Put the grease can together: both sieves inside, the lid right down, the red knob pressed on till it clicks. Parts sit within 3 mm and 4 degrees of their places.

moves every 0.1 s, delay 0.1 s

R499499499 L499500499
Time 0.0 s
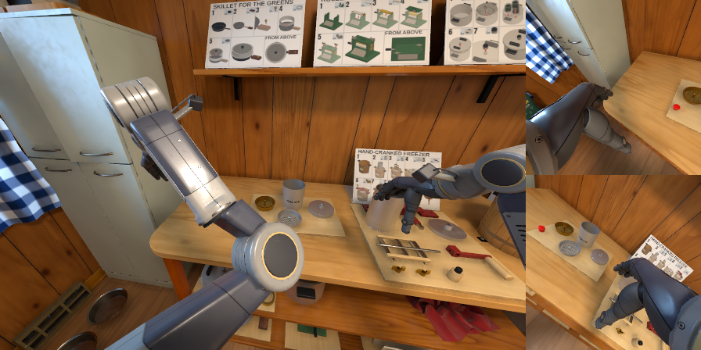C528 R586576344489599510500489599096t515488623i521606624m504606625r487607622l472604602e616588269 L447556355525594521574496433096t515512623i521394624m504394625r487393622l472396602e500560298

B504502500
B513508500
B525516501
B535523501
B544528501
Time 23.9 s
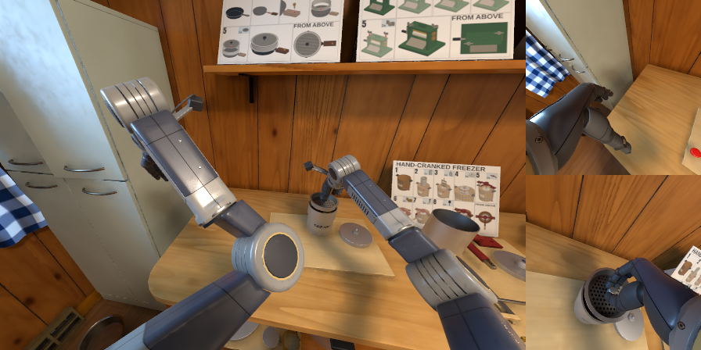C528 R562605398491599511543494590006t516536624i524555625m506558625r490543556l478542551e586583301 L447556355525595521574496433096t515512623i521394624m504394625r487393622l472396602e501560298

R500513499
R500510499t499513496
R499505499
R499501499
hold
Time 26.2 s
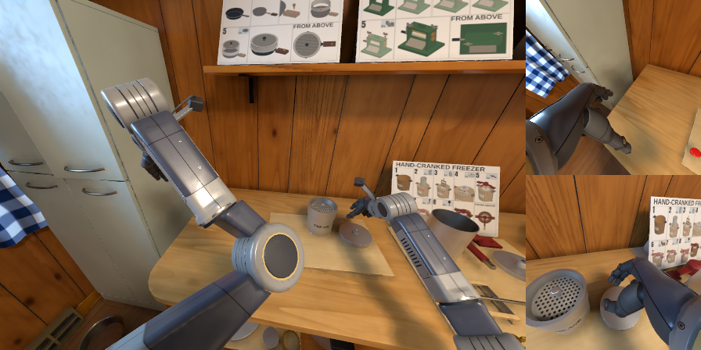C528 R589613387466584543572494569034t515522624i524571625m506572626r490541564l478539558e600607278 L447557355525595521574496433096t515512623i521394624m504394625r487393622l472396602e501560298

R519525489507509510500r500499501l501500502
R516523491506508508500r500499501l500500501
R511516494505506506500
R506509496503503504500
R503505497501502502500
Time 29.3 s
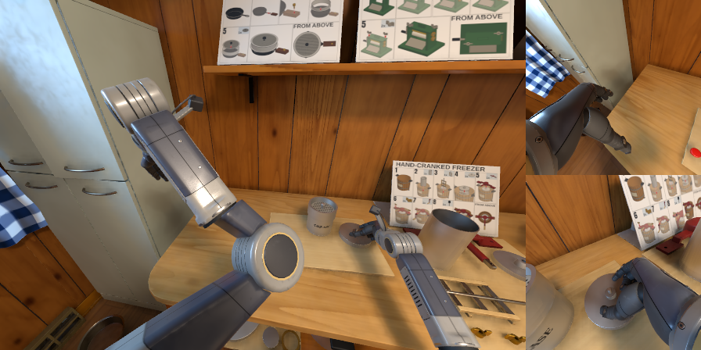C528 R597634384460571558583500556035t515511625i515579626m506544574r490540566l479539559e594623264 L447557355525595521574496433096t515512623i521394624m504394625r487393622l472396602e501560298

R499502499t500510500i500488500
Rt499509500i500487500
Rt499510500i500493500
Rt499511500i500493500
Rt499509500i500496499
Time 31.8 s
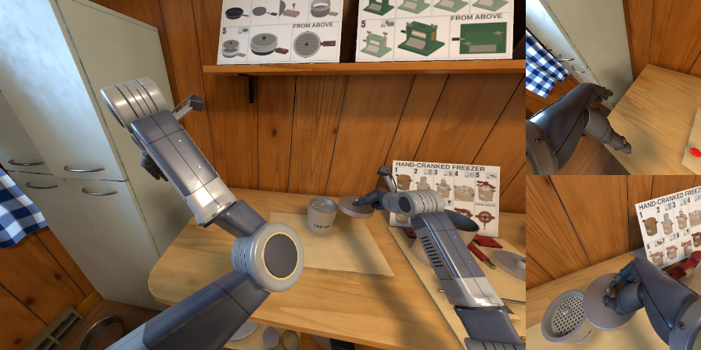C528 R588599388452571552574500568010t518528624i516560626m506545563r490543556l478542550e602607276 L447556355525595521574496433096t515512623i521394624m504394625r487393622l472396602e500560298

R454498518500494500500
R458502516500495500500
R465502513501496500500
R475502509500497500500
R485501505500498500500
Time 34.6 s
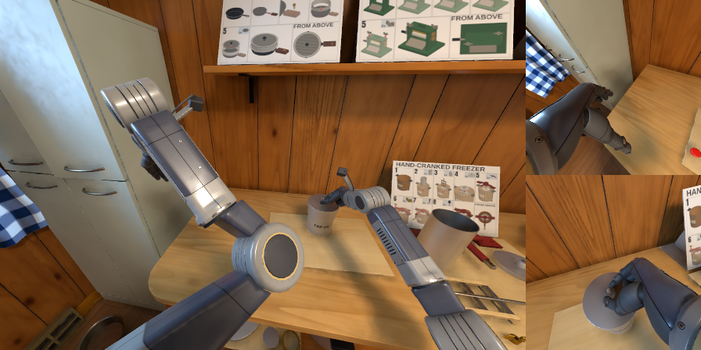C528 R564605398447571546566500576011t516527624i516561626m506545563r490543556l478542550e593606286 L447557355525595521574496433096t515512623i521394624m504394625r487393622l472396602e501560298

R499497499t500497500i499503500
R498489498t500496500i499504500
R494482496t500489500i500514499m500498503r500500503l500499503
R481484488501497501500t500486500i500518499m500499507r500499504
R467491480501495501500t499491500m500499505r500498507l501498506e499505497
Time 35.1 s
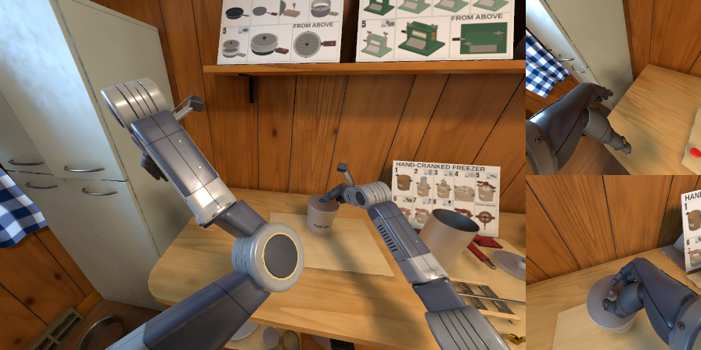C528 R562600397446570546565500576023t516519624i515570626m506544564r490543557l478541552e593604287 L447557355525595521574496433096t515512623i521394624m504394625r487393622l472396602e501560298

R460501476501495502500m500500506r500499504l500499503e496512494
R458510474501494502500m500500505r500501504e493518491
R458518475502494502500m500500505r500500502l500500502e491523488
R460524476502494503500r500500502
R462528477501493503500
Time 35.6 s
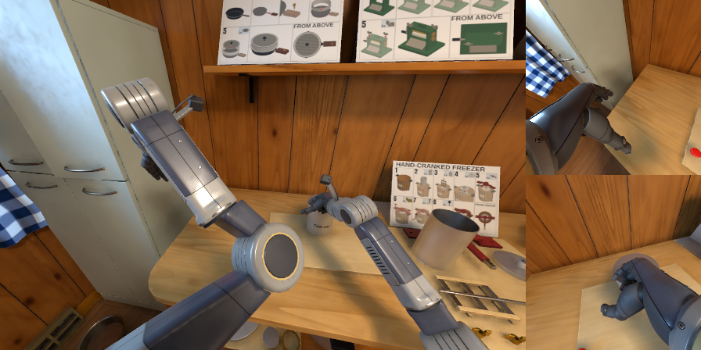C528 R540605384439567542557500582035t515512624i515581625m506543573r490542564l478540557e590612283 L447556355525595521574496433096t515512623i521394624m504394625r487393622l472396602e501560298

R464530478501493502500r500499501l500500502
R465532479502494502500r500499501
R466533480502494502500r500499501e488522480
R470529482501495502500e490517482
R476524485501496502500r500500501l501499501e490514485
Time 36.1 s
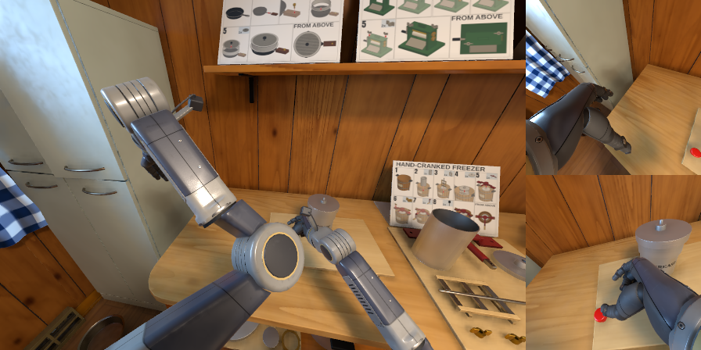C528 R521622373432563536547500588035t515512624i515581625m506543574r490540565l478540559e583625273 L447556355525595521574496433096t515512623i521394624m504394625r487393622l472396602e501560298

R483517489e492509489
R490510493500498501500
R495504496
R498503498
hold
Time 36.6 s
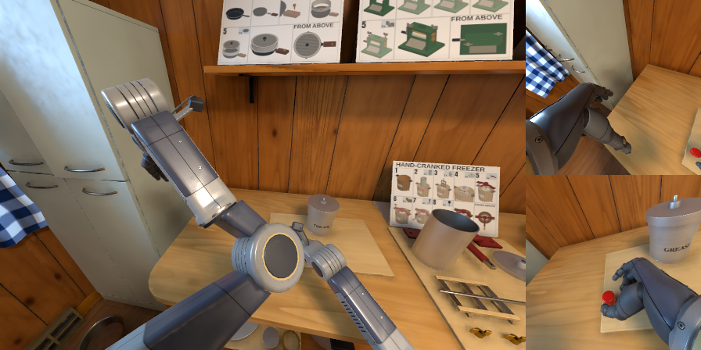C528 R514629369429561534544500590035t515512624i515581625m506543574r490540566l479539560e580630267 L447557355525595521574496433096t515512623i521394624m504394625r487393622l472396602e501561298

R499500499
hold
hold
R500499499
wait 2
R494506502t500505500i500495500
R489514504
R490517503t500505500i500495500
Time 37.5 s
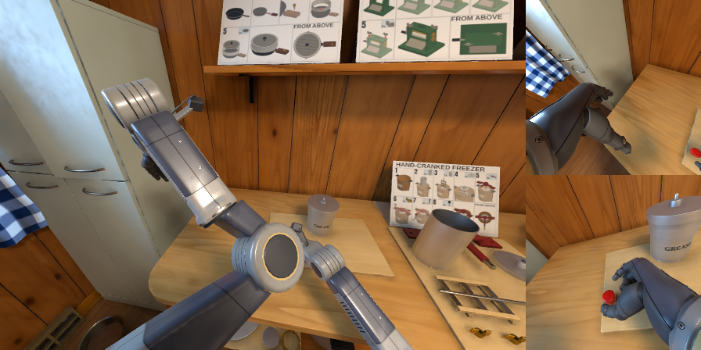C528 R513631369429562534544500590034t515513624i515581625m506543574r490540566l479539560e579631268 L447557355525595521574496433096t515512623i521394624m504394625r487393622l472396602e501561298

R496515501t500504500i500495500
R499509499t500504500i500496500
Ri500496500
Rt500504500i500496500
Rt500504500i500496500
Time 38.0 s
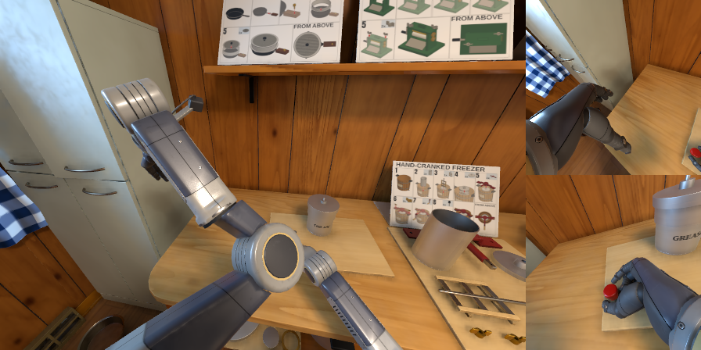C528 R511637370429561534544500590023t515520624i515573625m506543574r490540566l479539560e577632266 L447557355525595521574496433096t515512623i521394624m504394625r487393622l472396602e501560298

Rt500504500i500496500
Rt500504500i500496500
Rt500504500i500496500
Rt500504500i500496500
Rt500501500i500499500
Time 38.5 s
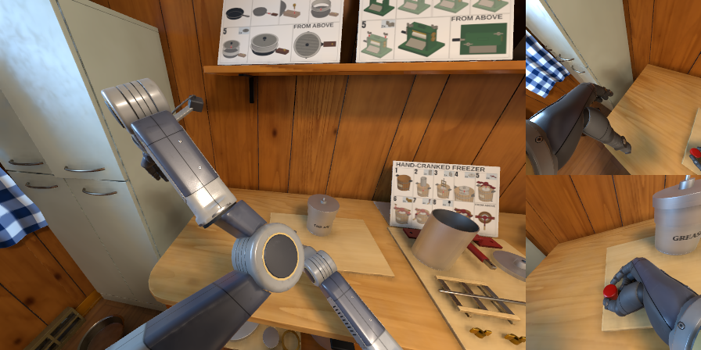C528 R511637370429562534544500590016t515525624i515568625m506543574r490540566l479539560e577632266 L447557355525595521574496433096t515512623i521394624m504394625r487393622l472396602e501561298

Rt500509498i501491498m500500499r500500498l500501498
Rt501517495i502483495m500500497r500500497l500500497
Rt502522493i503478492l501500497
R500498499m500500497r500500497l501500497
R501489500t502522493i504478492m500500497r500500497
R504478502m500500497l500500498
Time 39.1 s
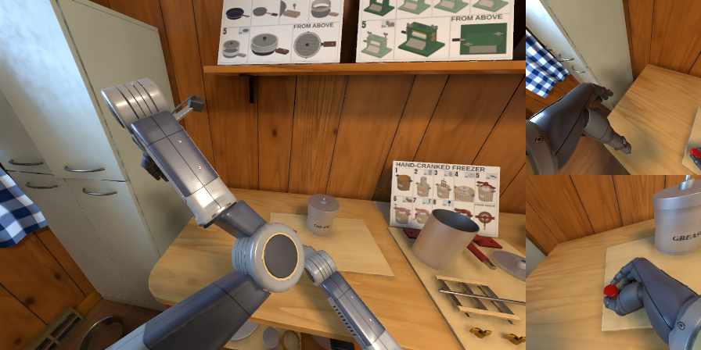C528 R511637370429562534544500590012t515527624i515566625m507543571r490540563l479539557e577632266 L447557355525595521574496433096t515512623i521394624m504394625r487393622l472396602e501561298

R513469506501502500500m500500497r500500497l500500498e510488515
R523464511501505500500
R530461514500506500500m500500497r500500497l500501498
R532458516500506500500
R533459517500506500500t503522493m500500497r499501498l500501498
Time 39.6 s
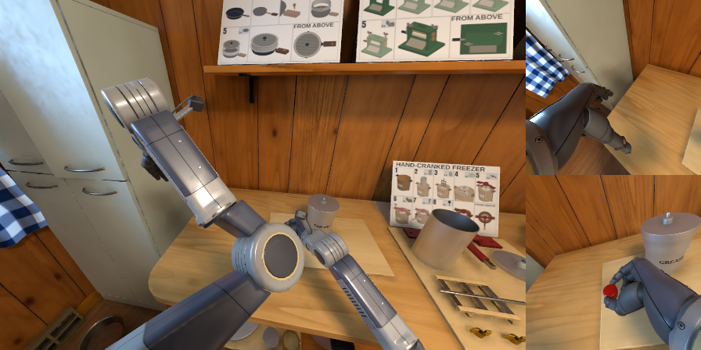C528 R520620375431561539549500587012t515527624i517566625m507543567r491540559l479540554e582626274 L447557355525595521574496433096t515512623i521394624m504394625r487393622l472396602e501560298

R534461517500506500500e515475519
R536464518500506499500e516474517
R539468519500507499500m500501499r500501499l500501499e513476515
R542473521500506500500e511479511
R543479522500505500500e511481509
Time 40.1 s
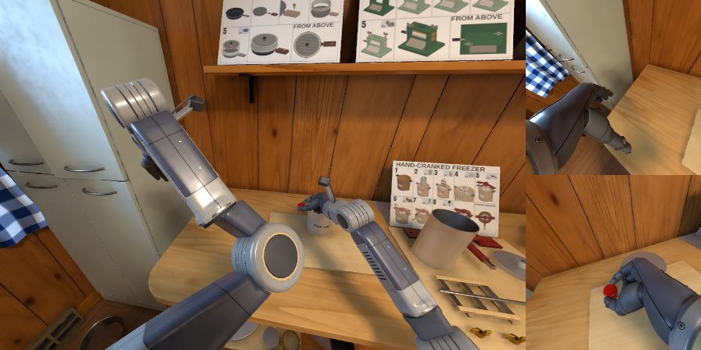C528 R540600386437562546559500581012t515527624i517566625m507544564r490541557l478541552e589613283 L447557355525595521574496433096t515512623i521394624m504394625r487393622l472396602e501560298

R541487521501505500500t504522493m500501499r500502499e509484506
R537494518501504500500
R527497513
R516499507500502500500
R507499503
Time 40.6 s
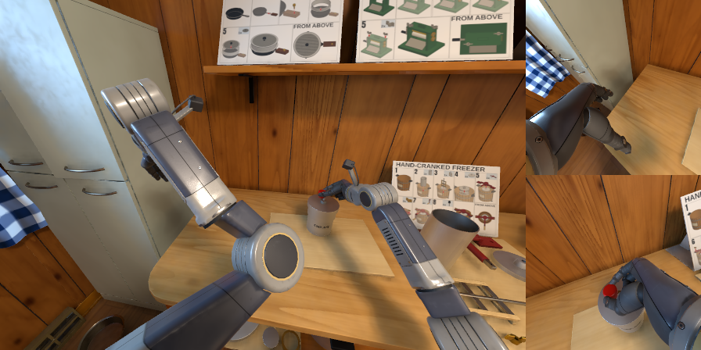C528 R561594396440561551564500577013t516527624i517566625m507545563r490543556l478541551e594606286 L447557355525595521574496433096t515512623i521394624m504394625r487393622l472396602e501561298

R502500501
R500500500
hold
R499499499
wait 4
R499503499
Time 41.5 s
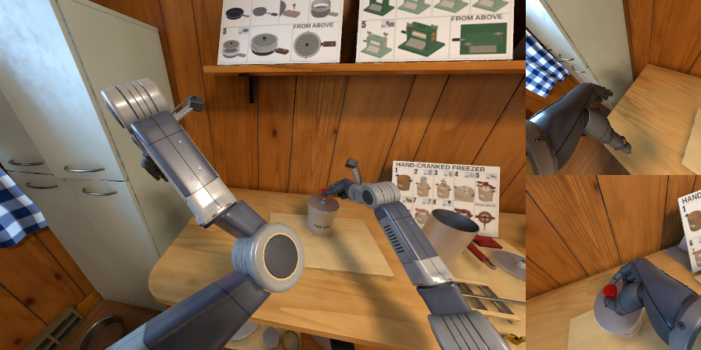C528 R563594398440562552565500576013t516527624i517566625m507545563r490543556l478541551e594605286 L447557355525595521574496433096t515512623i521394624m504394625r487393622l472396602e501561298

R500507498
R500508498
R499507499
R499506499
R499505499
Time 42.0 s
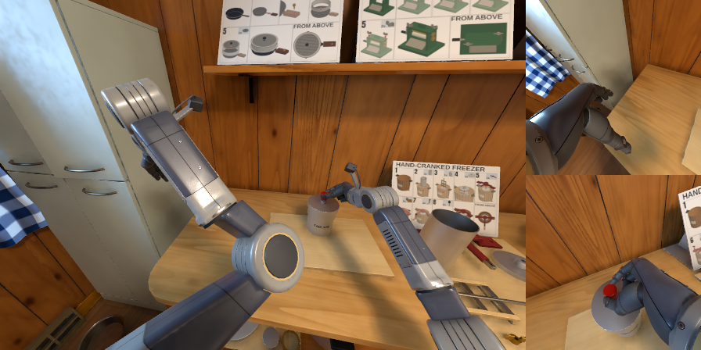C528 R563598398440562552565500576013t516527624i517566625m507545563r490543556l478541551e593607285 L447557355525595521574496433096t515512623i521394624m504394625r487393622l472396602e501561298

R499503499
hold
hold
R499499499t502517495i501483495
Rt501506499i500494499
Rt500499500i500501500
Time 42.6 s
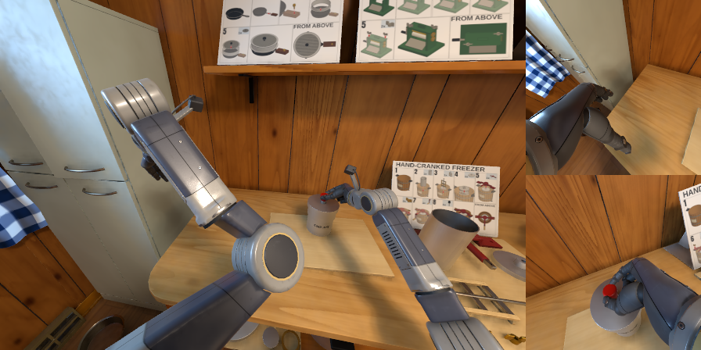C528 R563599398440562552565500576013t517527624i517566625m507545563r490543556l478541551e593608284 L447557355525595521574496433096t515512623i521394624m504394625r487393622l472396602e501561298

R499497499t500498500i501502500
R498490498t500497500i501503500
R496483496t500496500i501504500
R490486489t499494500i499505500m500499505r500498504l500500503
R486494485m500498507r500499503l500499503e502503497
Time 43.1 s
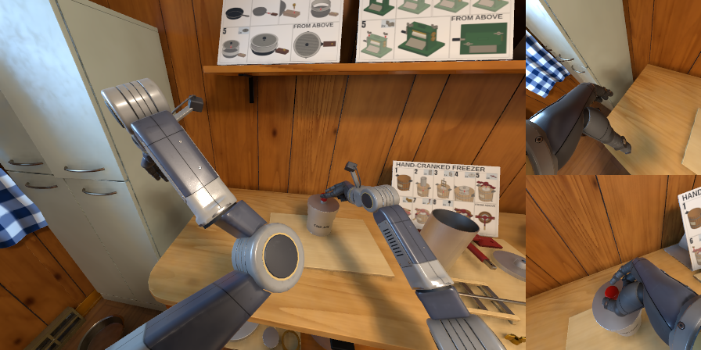C528 R563596397440562552565500576019t517523624i517570626m507545563r490543556l478541551e593607285 L447557355525595521574496433096t515512623i521394624m504394625r487393622l472396602e501561298

R489503488t499497500i498503500m500499508r500498507l501498506
R495509494t499499500m500500506r500500504l500499503
R498512498m500500505r500500504l500500503
R499514499i499501500r500500502l500500502
R499519499i498501500r500500502
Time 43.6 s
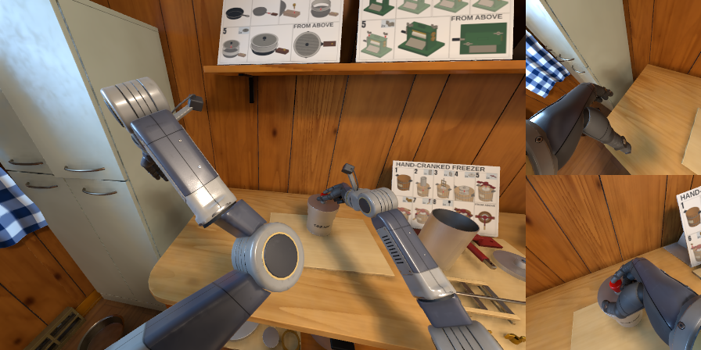C528 R559596393440561553565499576025t516519624i517574625m507544572r490541563l478540557e593609283 L447556355525594521574496433096t515512623i521394624m504394625r487393622l472396602e501560298

R499523500
R499526501r500499502l501500501
R500528501
R499528502i494499500
R499525503i493499500l500499501
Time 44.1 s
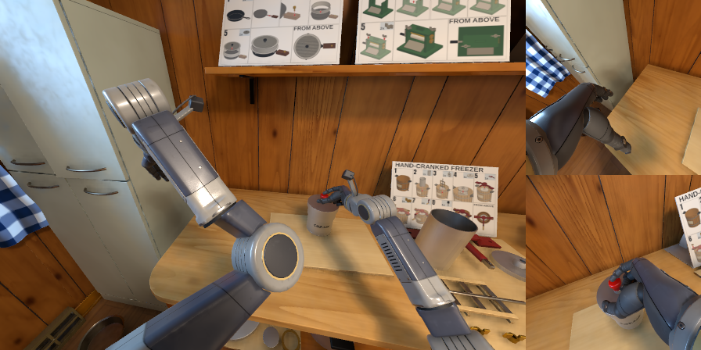C527 R559598393441558555565495576026t515519624i520576625m507543574r490540566l479540559e593613282 L447556356525594522574496433096t515512623i521394624m504394625r487393622l472396602e501561300

R499513503i492499500
R499499503i491499500e504486510
R499489502i492498500
R499484500i493499499
R500485498i497500499
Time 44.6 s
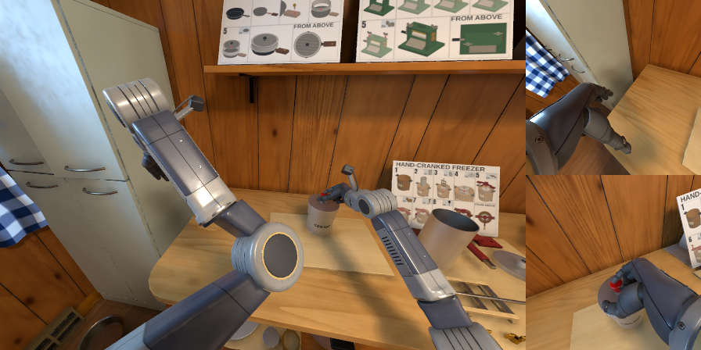C528 R559595393441561552565498576025t515519624i514574626m507543574r490540566l479539560e594609283 L447557355525595521574495433096t515512623i521394624m504394625r487393622l472396602e501560298

Ri500500499
Ri501501500
R499499499
R500498499t500496500i501505500
R503492496t500487500i501512500
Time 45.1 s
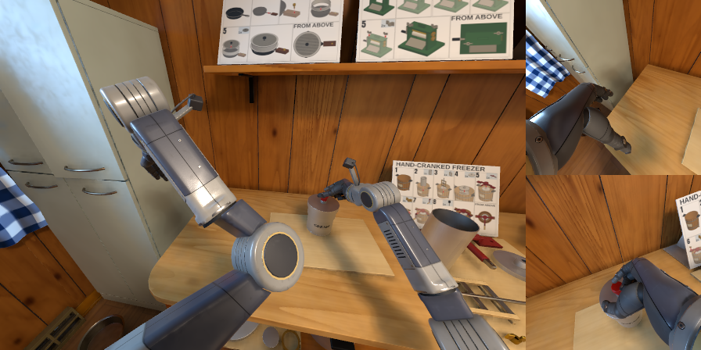C528 R559592392440562552565500576025t515519624i514575625m507543574r490540566l479539560e594606285 L447556355525594521574496433096t515512623i521394624m504394625r487393622l472396602e501560298

R507485492t499480500i500520500
R515481485t500480500i500520500
R523480479
R528480475e518495486
R530482473t500498500
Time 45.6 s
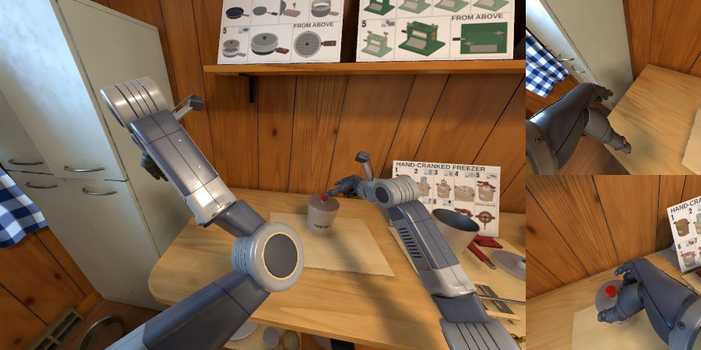C528 R565584387440561552566500576059t515496625i515599625m507543574r490540566l479539560e598605283 L447556355525595521574496433096t515512623i521394624m504394625r487393622l472396602e501560298

R526485475
R520488481
R513491488
R507495492
R503497495
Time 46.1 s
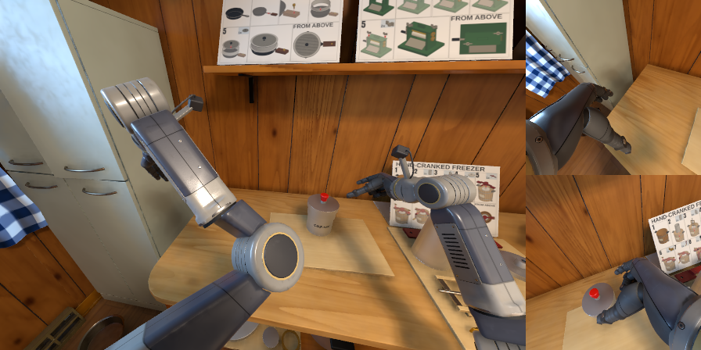C528 R578577376440561552565500576062t515494624i515600625m507543574r490540566l479539560e605603276 L447556355525595521574496433096t515512623i521394624m504394625r487393622l472396602e501560298

R501498497
R500499498
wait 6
R498499499
hold
hold
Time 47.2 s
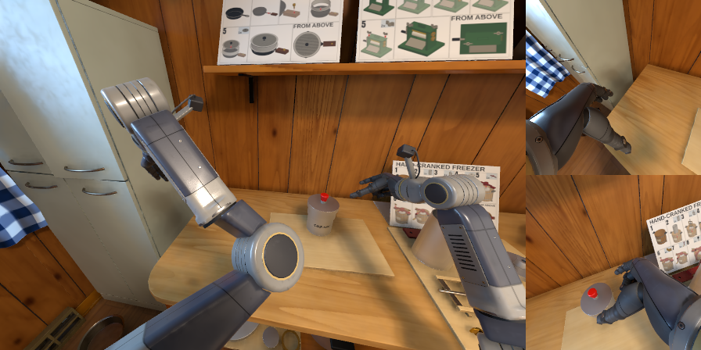C528 R579577375440561552565500576062t515494624i515600625m507543574r490540566l479539560e605604275 L447556355525595521574496433096t515512623i521394624m504394625r487393622l472396602e501560298

hold
hold
hold
hold
hold
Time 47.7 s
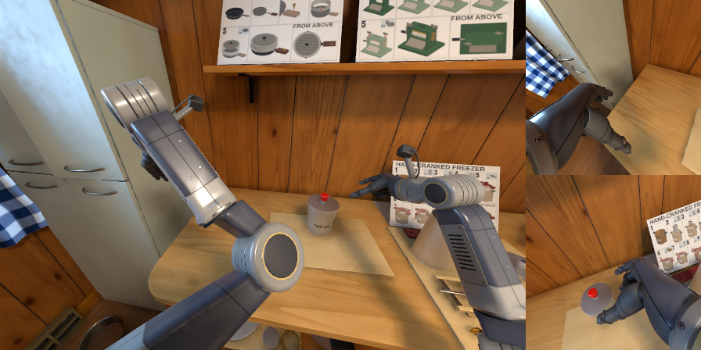C528 R579577375440562552565500576062t515494624i515600625m507543574r490540566l479539560e605604275 L447556355525595521574496433096t515512623i521394624m504394625r487393622l472396602e501560298

hold
hold
hold
hold
hold
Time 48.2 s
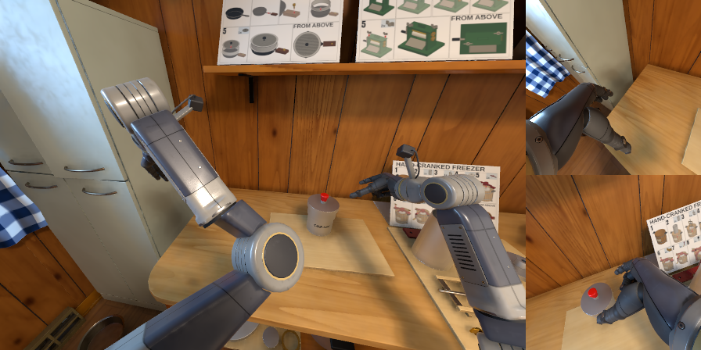C528 R579577375440562552565500576062t515494624i515600625m507543574r490540566l479539560e605604275 L447556355525595521574496433096t515512623i521394624m504394625r487393622l472396602e501560298

done
